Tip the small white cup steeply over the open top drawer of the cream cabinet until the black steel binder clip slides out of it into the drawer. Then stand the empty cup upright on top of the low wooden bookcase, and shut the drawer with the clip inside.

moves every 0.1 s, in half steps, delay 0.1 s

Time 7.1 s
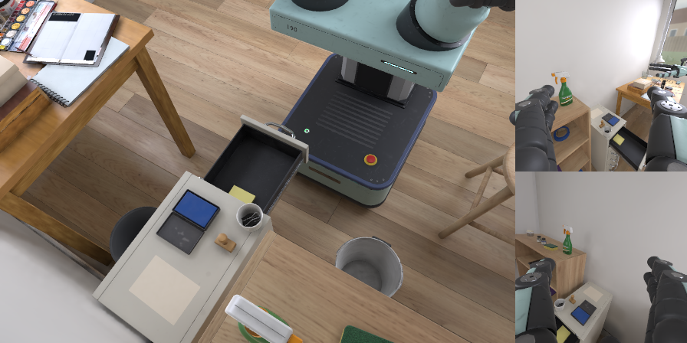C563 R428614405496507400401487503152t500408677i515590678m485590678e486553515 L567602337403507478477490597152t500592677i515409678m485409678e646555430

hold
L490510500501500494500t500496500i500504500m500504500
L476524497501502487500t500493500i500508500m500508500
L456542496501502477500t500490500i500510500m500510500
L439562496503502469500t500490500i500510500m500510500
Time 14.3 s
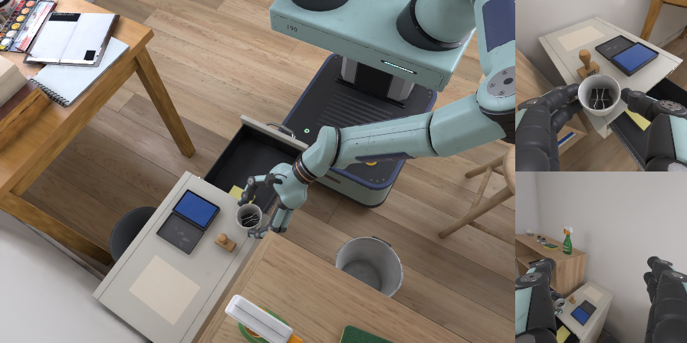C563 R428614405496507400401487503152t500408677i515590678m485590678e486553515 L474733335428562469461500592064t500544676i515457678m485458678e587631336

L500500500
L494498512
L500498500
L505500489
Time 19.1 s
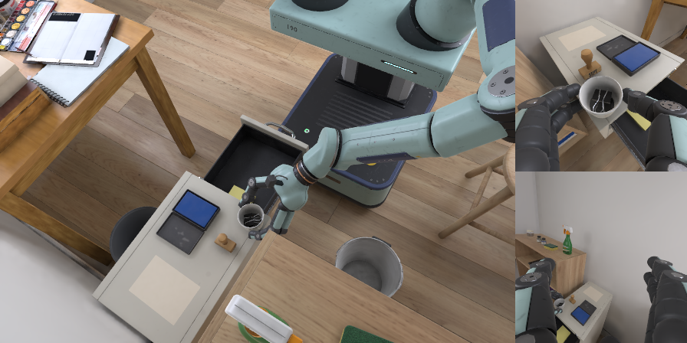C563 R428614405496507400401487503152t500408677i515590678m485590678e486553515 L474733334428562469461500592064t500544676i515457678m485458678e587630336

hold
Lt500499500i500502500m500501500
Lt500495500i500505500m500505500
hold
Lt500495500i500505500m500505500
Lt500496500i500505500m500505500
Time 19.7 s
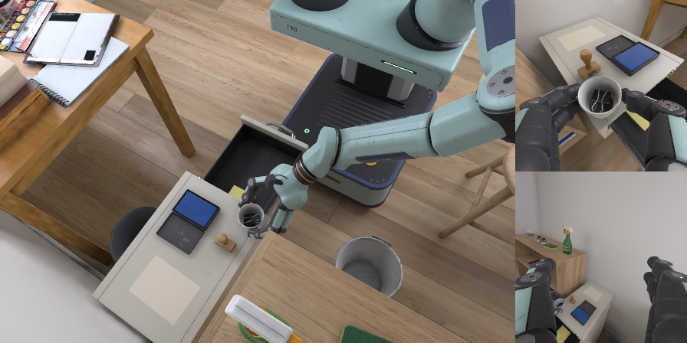C563 R428614405496507400401487503152t500408677i515590678m485590678e486553515 L474733334428562469461500592057t500541676i515461678m485461678e587630336

Lt500500501i500501500m500501500
Lt500497500i500502500m500502500
Lt500492498i500505499m500505499
L499496503498500501500t500489497i500507498m500507498e502508499
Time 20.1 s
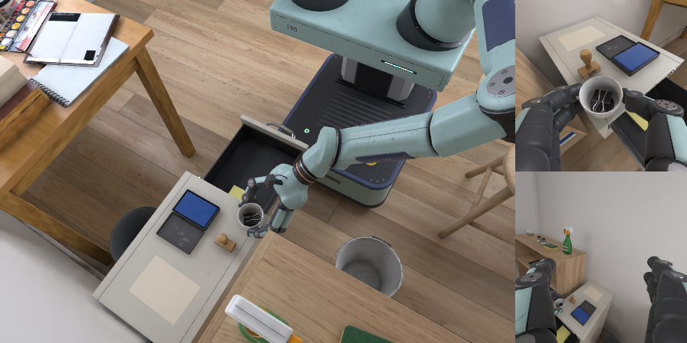C563 R428614405496507400401487503152t500408677i515590678m485590678e486553515 L474733334428562469461500592054t500540677i515462678m485463678e587630336

L499484516494504502500e504500499
L498470533488508504500t500490498i500508498m500508498
L493460553479514505500i500508499
L488460574472518505500
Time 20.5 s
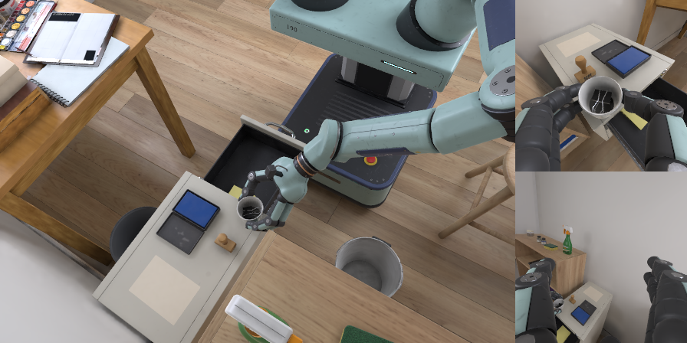C563 R428614405496507400401487503152t500408677i515590678m485590678e486553515 L474729339426559468464506593052t500538676i515463678m485463678e588630336

L482476586469520504500
L478496591469520504500
L472520590467518506500
L467536586466516504500
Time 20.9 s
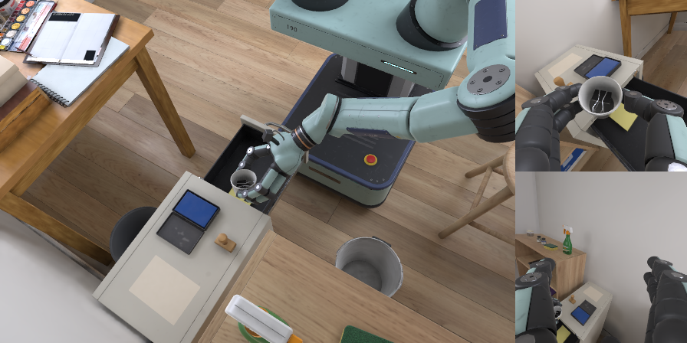C563 R428614405496507400401487503152t500408677i515590678m485590678e486553515 L469726358419548467478528593052t500538676i515463678m485463678e577635338

L468540573471514501500
L472532554478510500500
L485520527488506501500
L494508509496502501500
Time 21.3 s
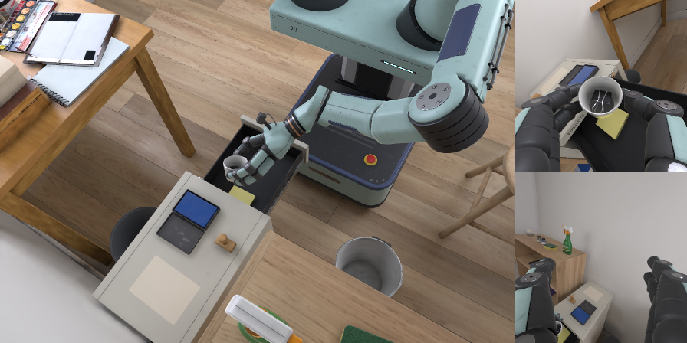C563 R428614405496507400401487503152t500408677i515590678m485590678e487553515 L463733370416542466485543589052t500538676i515463678m485463678e565646342

L500500500
hold
hold
L500504500481510494500
L500510500458522488500
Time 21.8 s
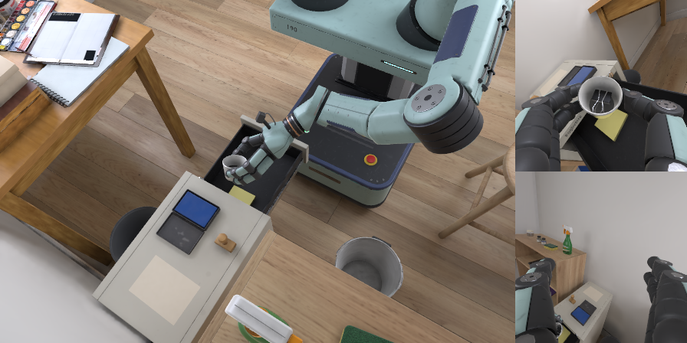C563 R428614405496507400401487503152t500408677i515590678m485590678e486553515 L463733370416542466485544589052t500538676i515463678m485463678e565646342

L500514500440530483500
L500516500432534479500
L498516501426534478500
L497516499425534479500
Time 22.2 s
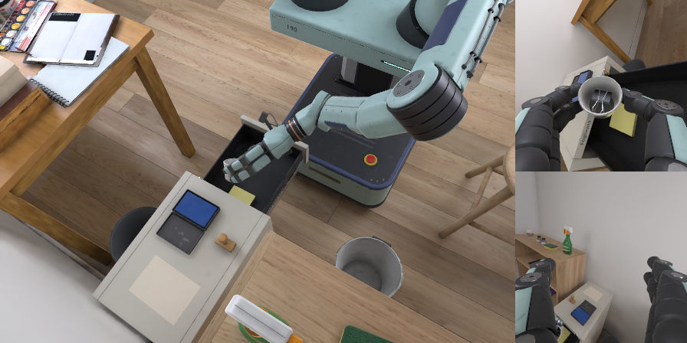C563 R428614405496507400401487503152t500408677i515590678m485590678e486553515 L463735370414538467508575566052t500538676i515463678m485463678e556640347

L498516501425532479500
L500514500426530481500
L499512503424530482500
L499512503423528483500
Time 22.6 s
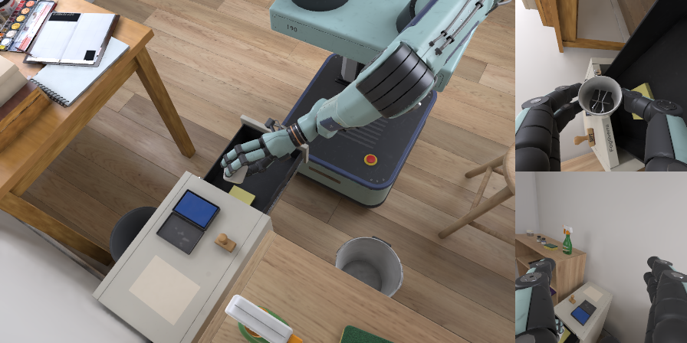C563 R428614405496507400401487503152t500408677i515590678m485590678e487553515 L462739370411532469532594506052t500538676i515463678m485463678e541636359

L499510503423526483500
L499510503423526483500
L499506506422524486500
L500504507420522487500
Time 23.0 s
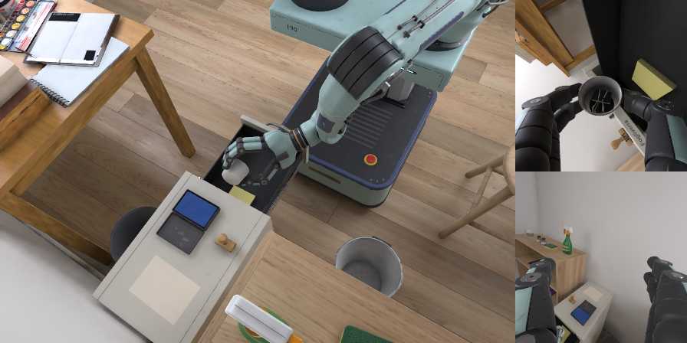C563 R428614405496507400401487503152t500408677i515590678m485590678e487553515 L462741371408526471538577448052t500538676i515463678m485463678e530637370

L500498507419518488500
L498492508419516493500
L500486510430510497500
L501480512444506500500
